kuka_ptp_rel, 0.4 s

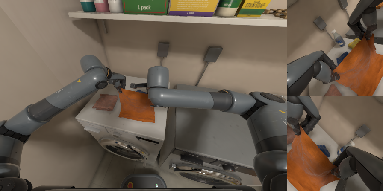R joints 64 52 -63 131 43 -95 89, 507 -37 1028, 0 0 -100, 100 -4 0, 0, tips 16 40 123, 24 50 125, 6 49 125, -13 48 121. L joints 39 58 -32 126 58 -77 30, 549 131 1030, -1 0 -100, -86 52 1, 0, tips 16 -38 124, 24 -52 125, 6 -51 125, -13 -47 121. Torso joints 660. Base. Head 0 46. Camera 131 0 1416, 70 0 -72, 0 -100 0

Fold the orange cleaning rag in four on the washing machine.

R: PTP_REL {A1 -2.04, A2 -0.53, A3 -2.02, A4 -5.39, A5 -3.27, A6 5.48, A7 -2.42}
L: PTP_REL {A1 1.43, A2 -4.01, A3 -4.38, A4 -6.78, A5 -3.55, A6 3.27, A7 -2.24}
